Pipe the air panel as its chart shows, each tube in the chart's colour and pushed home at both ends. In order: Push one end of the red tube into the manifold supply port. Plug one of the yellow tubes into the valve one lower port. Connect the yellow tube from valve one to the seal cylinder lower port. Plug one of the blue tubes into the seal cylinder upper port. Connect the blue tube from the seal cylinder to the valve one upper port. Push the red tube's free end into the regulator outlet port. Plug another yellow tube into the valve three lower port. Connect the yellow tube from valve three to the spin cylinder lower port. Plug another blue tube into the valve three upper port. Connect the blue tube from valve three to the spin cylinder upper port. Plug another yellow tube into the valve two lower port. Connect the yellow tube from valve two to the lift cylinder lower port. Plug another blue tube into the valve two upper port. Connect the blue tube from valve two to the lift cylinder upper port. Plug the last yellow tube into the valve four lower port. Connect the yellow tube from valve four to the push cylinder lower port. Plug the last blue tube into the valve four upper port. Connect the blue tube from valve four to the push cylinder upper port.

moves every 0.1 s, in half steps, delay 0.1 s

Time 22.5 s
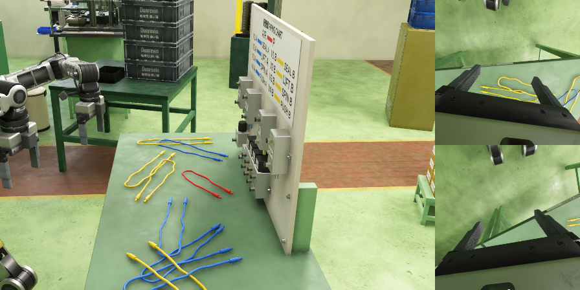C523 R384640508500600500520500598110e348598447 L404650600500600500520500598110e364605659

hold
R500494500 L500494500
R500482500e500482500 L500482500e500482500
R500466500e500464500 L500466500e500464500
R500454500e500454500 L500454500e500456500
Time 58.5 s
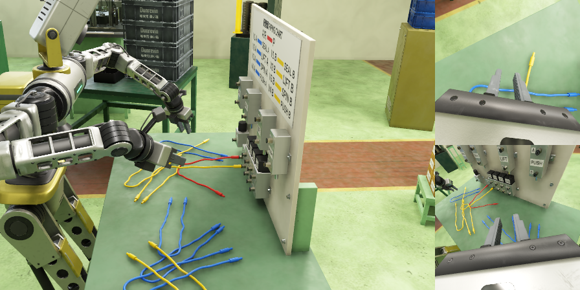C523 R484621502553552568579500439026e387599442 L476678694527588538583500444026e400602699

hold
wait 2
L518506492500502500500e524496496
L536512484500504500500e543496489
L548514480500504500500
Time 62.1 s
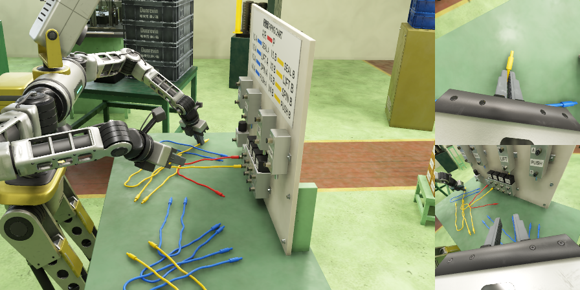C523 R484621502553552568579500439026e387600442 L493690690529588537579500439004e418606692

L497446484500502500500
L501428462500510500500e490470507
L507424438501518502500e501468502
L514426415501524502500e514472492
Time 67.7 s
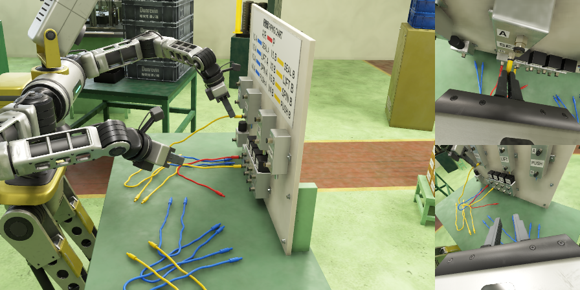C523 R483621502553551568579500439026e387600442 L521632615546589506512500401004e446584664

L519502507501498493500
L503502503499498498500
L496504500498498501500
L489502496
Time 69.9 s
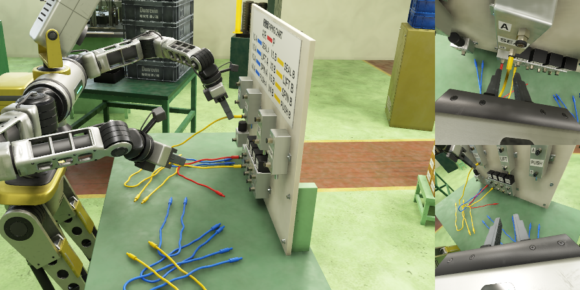C523 R484621502553552568579500439026e387600442 L519632615545589506512500401026e445584665

L483464497e491478504
L469458505500498500500e483472512
L458470523500492500500
L458504543500486500500
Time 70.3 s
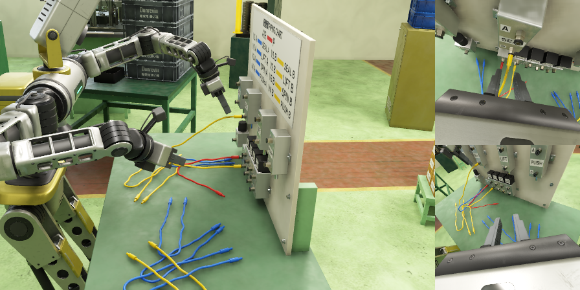C523 R484621502553552568579500439026e387600442 L516627615545589506513500401026e443580667

L466548561500484500500
L473580571500482500500
L476590572500480500500
L475588571500480500500
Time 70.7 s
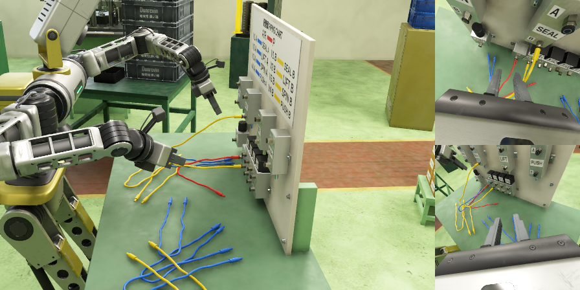C523 R484621502553552568579500439026e387600442 L508635628545589511525500403026e437584677

L475586571500482500500e466534537
L476586572500482500500e467530533
L476588572500480500500
L477588570502480499500
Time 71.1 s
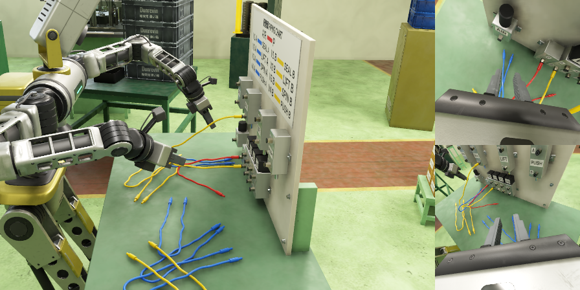C523 R484621502553552568579500439026e387600442 L503654644543589517538500408026e430591685

L483588565502484499500
L493582552500488500500
L504566533
L508542514
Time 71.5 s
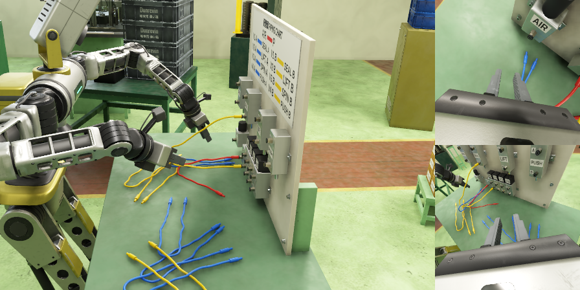C523 R484621502553552568579500439026e387600442 L499673657540588523550500413026e425600689

L505518502
hold
hold
hold
hold
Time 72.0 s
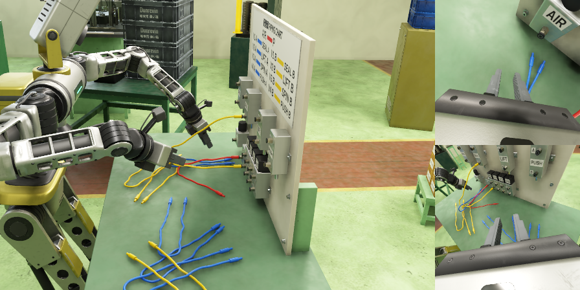C523 R484621502553552568579500439026e387600442 L500678659540588523550500413026e426602688

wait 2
L510496484500498500500
L522492466500496500500e533496476
L528490455500496500500e542494468
L529490452500496500500e542494466
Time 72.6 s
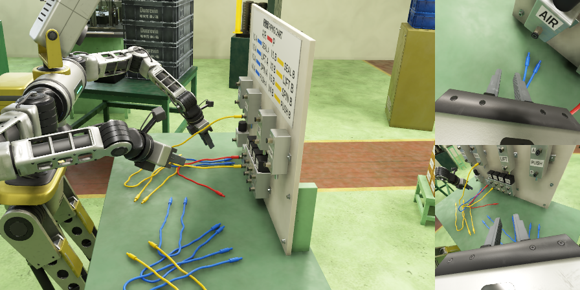C523 R484621502553552568579500439026e387600442 L503678656540588524551500414026e429602686

L525490454
L522492461500498500500
L514496478
L505498491
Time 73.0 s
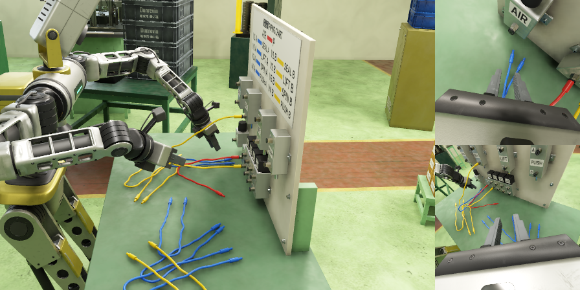C523 R484621502553552568579500439026e387600442 L508676646539588525553500415026e437601679

hold
hold
hold
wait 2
L510522508500500500489
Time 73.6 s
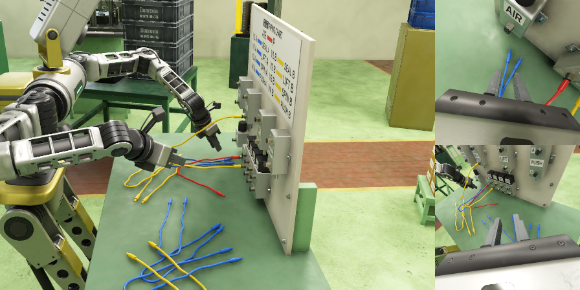C523 R484621502553552568579500439026e387600442 L509675645539588525553500415026e438601678

L520542515
L520554515
L518552511
L512544508501500497500
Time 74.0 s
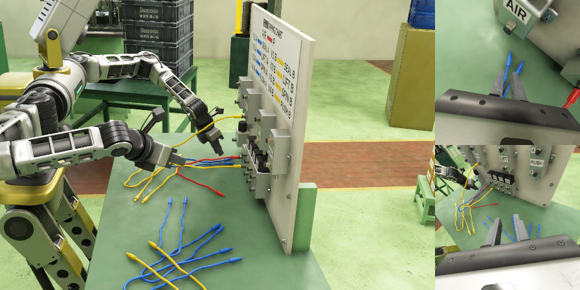C523 R484621502553552568579500439026e387600442 L512683647539589525553500415015e439605676

L506532504
L501518502500500500500
hold
hold
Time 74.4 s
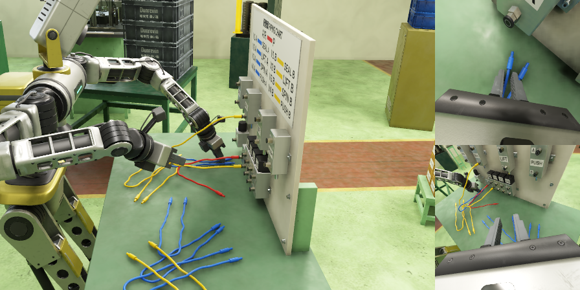C523 R484621502553552568579500439026e387600442 L514690648540588525553500415015e441609674

L500502500500500500485
hold
hold
hold
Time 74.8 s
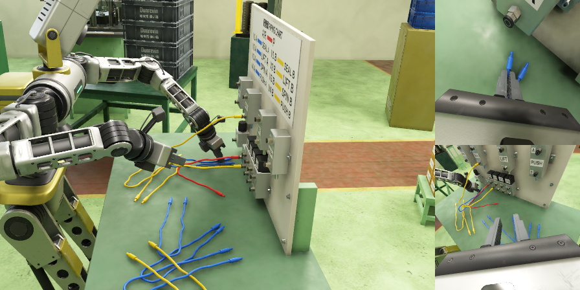C523 R484621502553552568579500439026e387600442 L514690648540588525553500415004e441609674

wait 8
L481490491
L469478490
L499458522e485474520
L529440555500504500500e487464519
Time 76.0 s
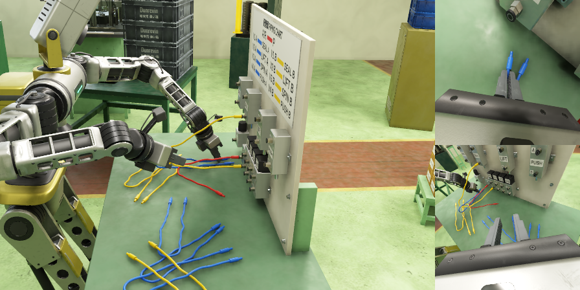C523 R484621502553552568579500439026e387600442 L510688647540588525553500415004e439608676

L508418532500510500500e476454529
L466404487500514500500
L443400456500516500500
L441404443500516500500
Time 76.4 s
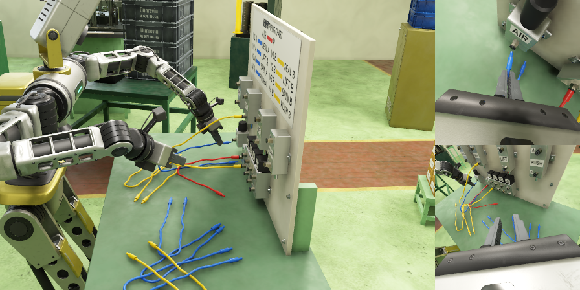C523 R484621502553552568579500439026e387600442 L510671652542588522548500412004e434599682

L451404436501518502500
L467398432501520502500e499452494
L484396430501522502500e510448482
L498394428500522500500e517450475
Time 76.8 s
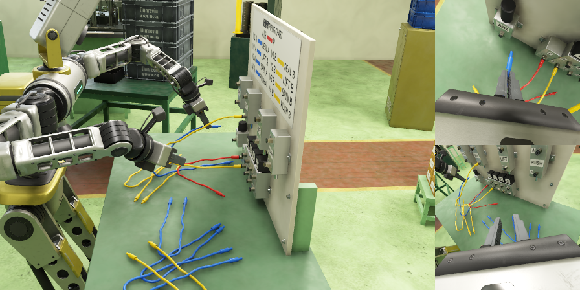C523 R484621502553552568579500439026e387600442 L500649639545588517535500406004e430590684

L512394429500524500500e523454468
L521398431500524500500e526452460
L533410437500520500500
L546424446500516500500
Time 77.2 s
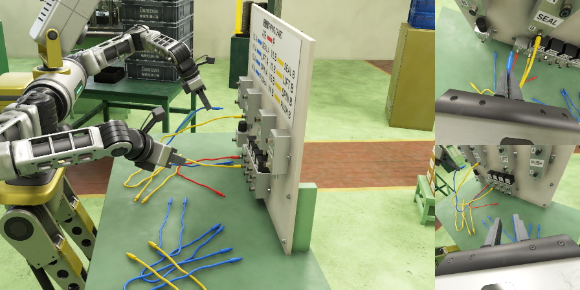C523 R484621502553552568579500439026e387600442 L501626623547588509518500402004e434579678

L554454465
L553478481499504498500
L533494491
hold
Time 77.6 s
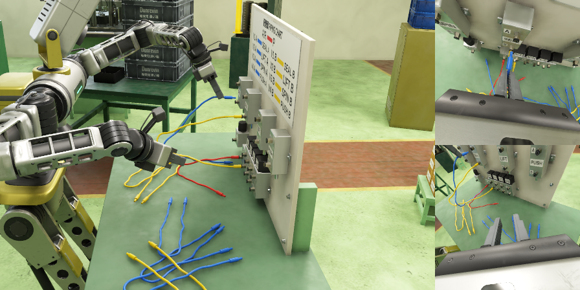C523 R484621502553552568579500439026e387600442 L512615615547588505510500401004e441575668

hold
hold
hold
hold
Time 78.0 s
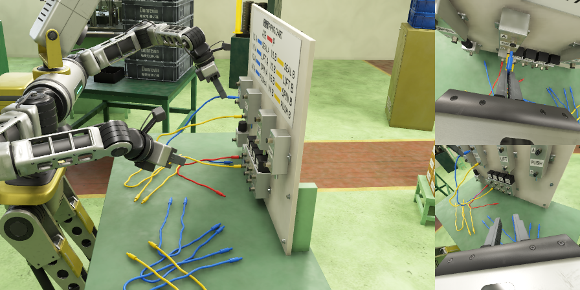C523 R484621502553552568579500439026e387600442 L513615614548588505510500400004e441575667

hold
L508498503500502500500
L517498503500504500500
L517498503
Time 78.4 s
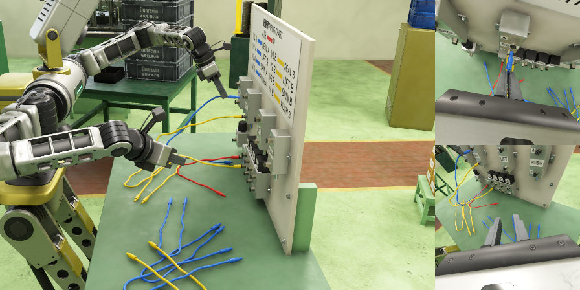C523 R484621502553552568579500439026e387600442 L514615615548588505509500400004e441575667

L514500502
L514500502
L514500502
L512498501501500497500
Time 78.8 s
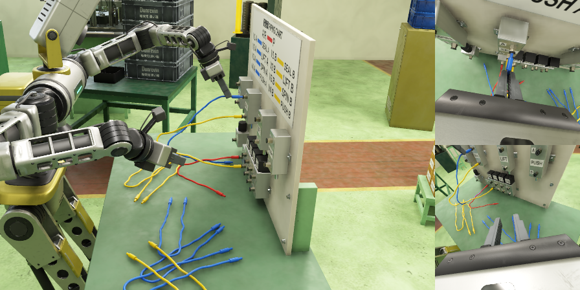C523 R484621502553552568579500439026e387600442 L517615615547588504508500400004e442576666

hold
hold
hold
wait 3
L518500505
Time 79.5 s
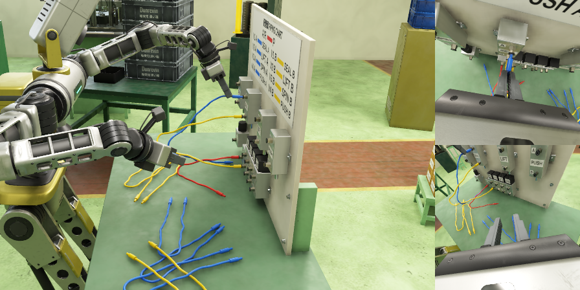C523 R484621502553552568579500439026e387600442 L518615615548588504508501400004e443576665

L527500507499498494500
L533500509500498491500
L539498513
L541500512500498491500
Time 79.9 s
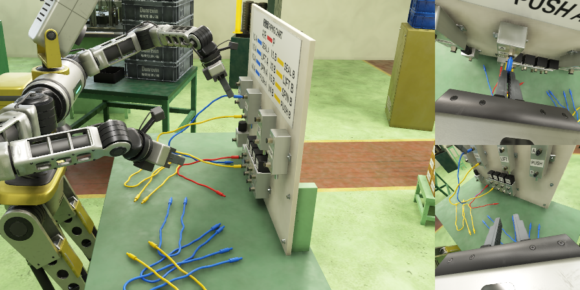C523 R483621502553551568579500439026e387600442 L519614616549587504508500400004e443576665

L539502513
hold
hold
hold
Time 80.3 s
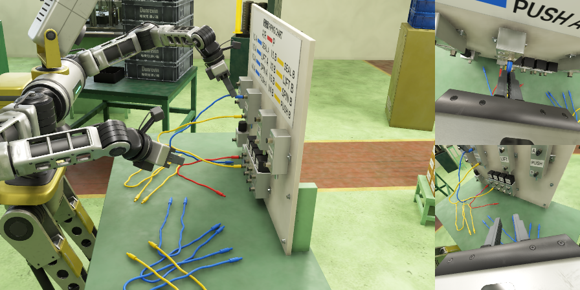C523 R483621502553551568579500439026e387600442 L522614616549587504508500400004e444576664

L526502510
L514504507502498495500
L503504503501498497500
L496502500500500500500
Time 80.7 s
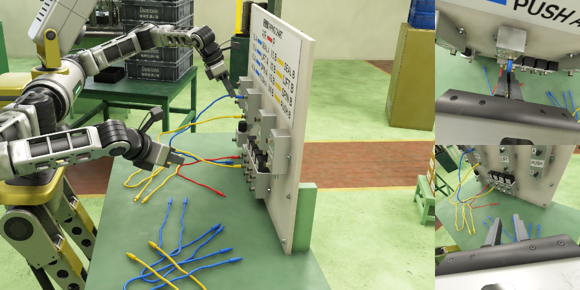C523 R483621502553551568579500439026e387600442 L520614616548588504508500400004e444576664

L488502499499500503500
L493502499
L495502498500500500500
L500502500
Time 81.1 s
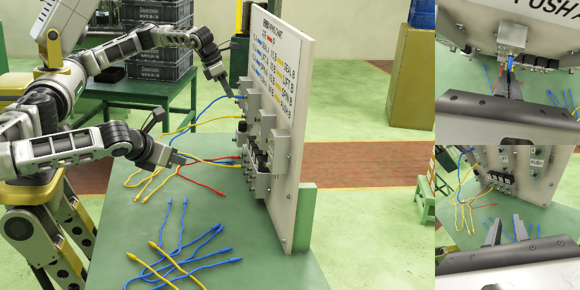C523 R484621502553552568579500439026e387600442 L519615615547588504508500400004e443576665

L503500501500500500500
L503500501
hold
hold
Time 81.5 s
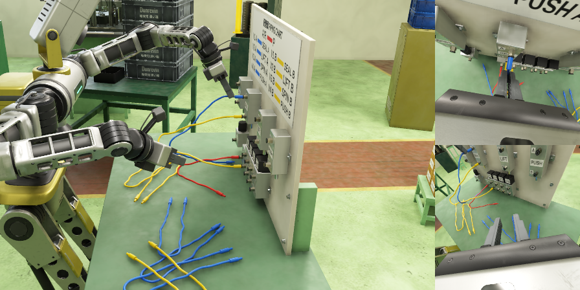C523 R484621502553552568579500439026e387600442 L519615615548588504508500400004e443576665

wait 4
L500500500500500500522
hold
hold
hold
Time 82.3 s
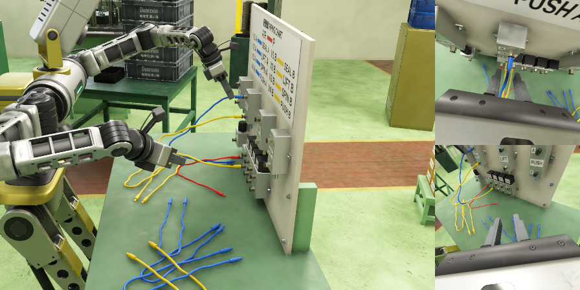C523 R484621502553552568579500439026e387600442 L519615616548588504508500400026e443576665

hold
hold
L493486499
L481466497
L470460507
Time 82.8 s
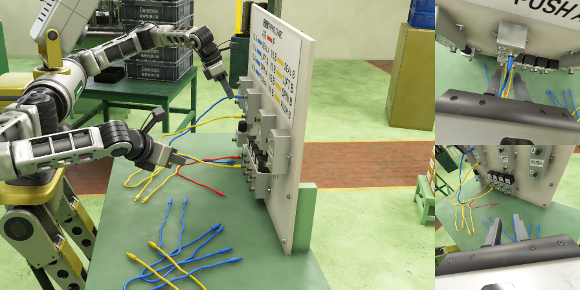C523 R484621502553552568579500439026e387600442 L519614615548588504508500400026e443576665

L462478522500502500500
L467514539501502497500
L480560553501502497500e466528555
L490592560499504498500e467542554
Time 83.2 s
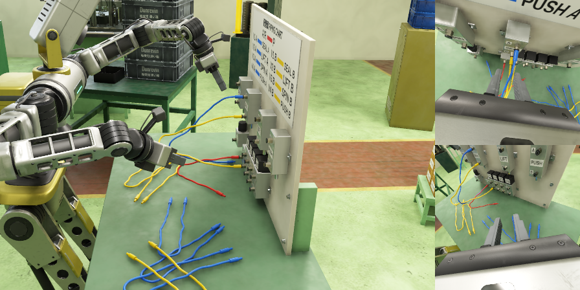C523 R484621502553552568579500439026e387600442 L512610620549587504507500400026e438575671

L492598561499506498500e465548553
L491598559501504497500
L491596559501504497500
L491598559501504497500
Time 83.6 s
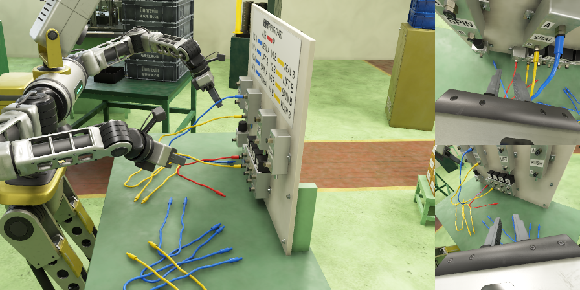C523 R484621502553552568579500439026e387600442 L510630633551586502504500400026e431584682

L492598561500504496500
L492596561500504496500
L491596559499504498500e470532520
L494596555499504498500
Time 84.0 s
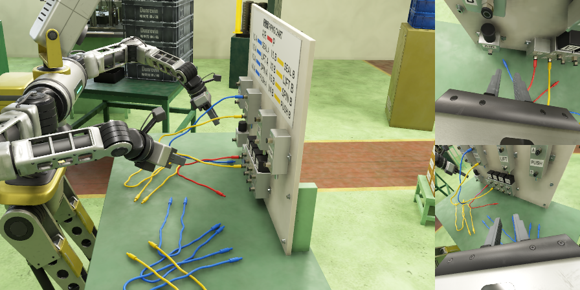C523 R484621502553552568579500439026e387600442 L508652646553585501501500400026e423595690

L500596553500504496500
L505588540
L514568520
L515542504
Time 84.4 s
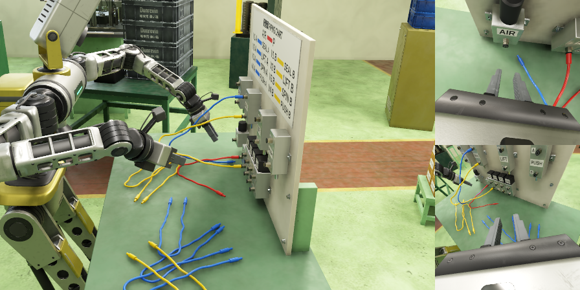C523 R484621502553552568579500439026e387601442 L508672657554584499499500400026e420602692

L509518500
hold
hold
hold
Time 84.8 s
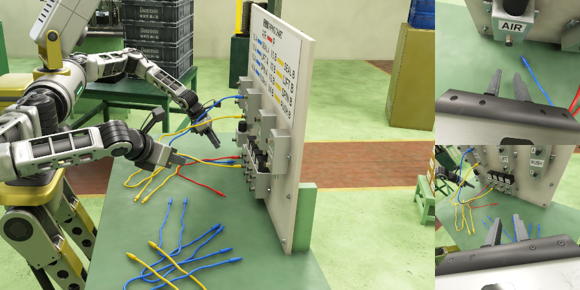C523 R484621502553552568579500439026e387601442 L510678658555584499498500400026e422605691

L500500500
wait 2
L504504480
L511508460500498500500
L514512448
L515512445500496500500e540508471
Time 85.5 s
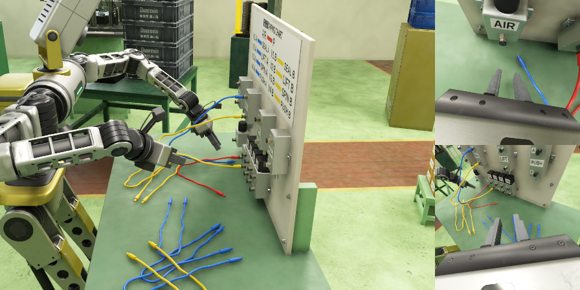C523 R484621502553552568579500439026e387601442 L511679653555584499499500400026e424606689

L512512449e536502473
L509510456500498500500
L506506473
hold
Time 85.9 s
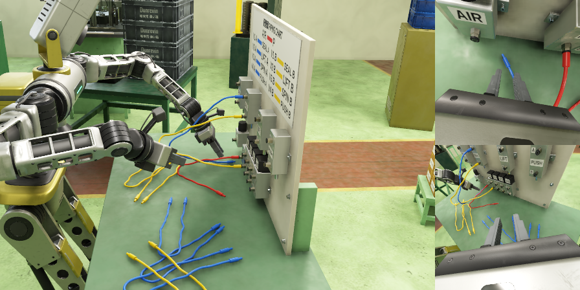C523 R484621502553552568579500439026e387600442 L514682642554584501501500400026e432607683

hold
hold
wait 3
L513512501500498500506
L522526501
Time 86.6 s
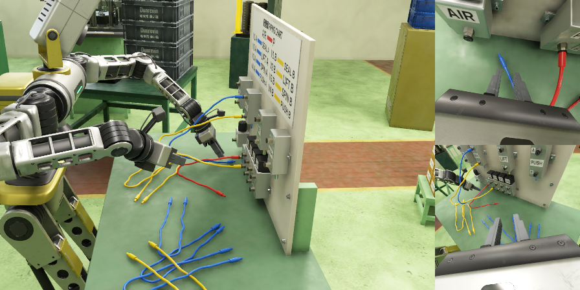C523 R484621502553552568579500439026e387600442 L514682641554584501501500400026e432607683

L520532500
L511528500
L503516501
hold
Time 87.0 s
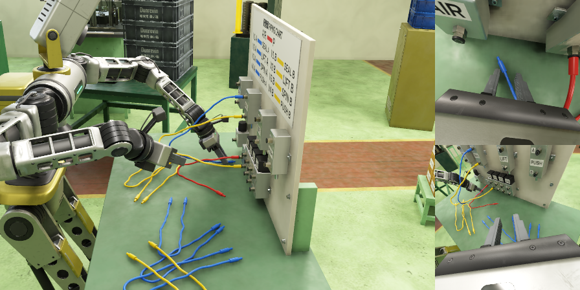C523 R484621502553552568579500439026e387600442 L518688641554584501502500400032e435611679

hold
L500500500500500500468
hold
hold
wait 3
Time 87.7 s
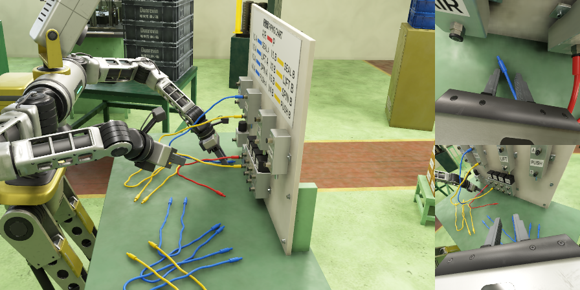C523 R484621502553552568579500439026e387600442 L518688641554584501502500400020e435611679

hold
hold
hold
hold
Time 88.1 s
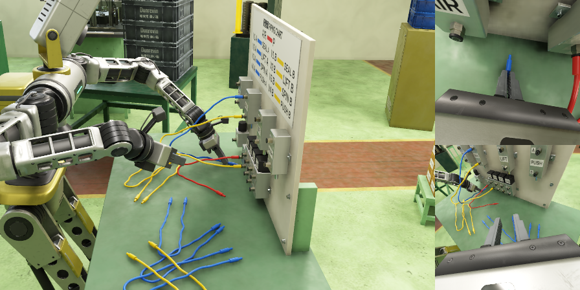C523 R484621502553552568579500439026e387600442 L518688641554584501502500400004e435611679

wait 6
L493472499
L481442497501500502500
L456428489500498509500
L430428481498498516500e471456528
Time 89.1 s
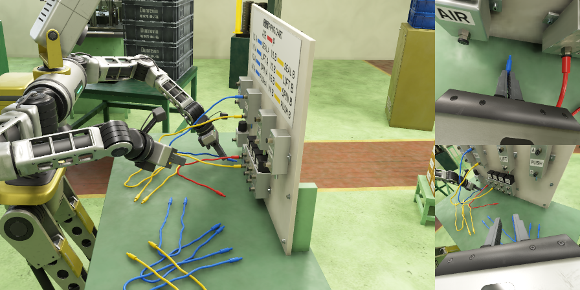C523 R484621502553552568579500439026e387600442 L516682641554584501502500400004e434608681

L408432476498498521500e470456527
Re502500499 L395436471500498524500e470460522
L389440469499496527500e471464519
L389440469499496527500e476468515
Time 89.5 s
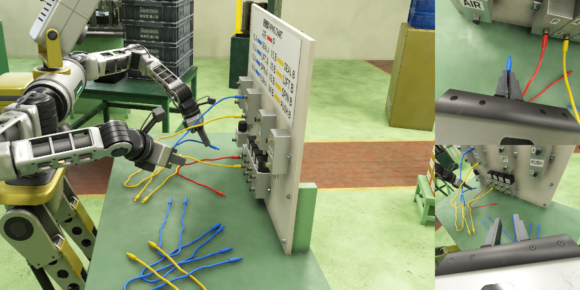C523 R484621502552552568579500439026e387600442 L497667636542591502504500400004e427599687

L389440469499496527500e479466512
L389438469498496525500
L389438469499498527500
L393434467499498527500
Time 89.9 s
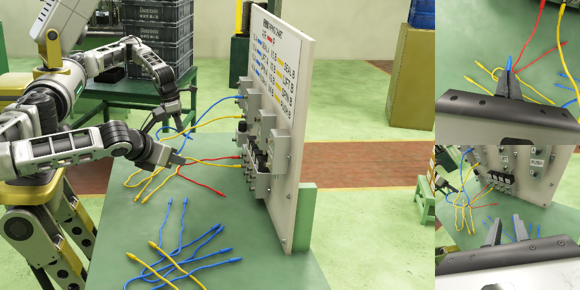C523 R484621502552552568579500439026e387600442 L473654630525597502507500400004e422592690

L401428461502498523500
L420426455506498517500
L482446451517502499500e557442446
L541476451527508481500
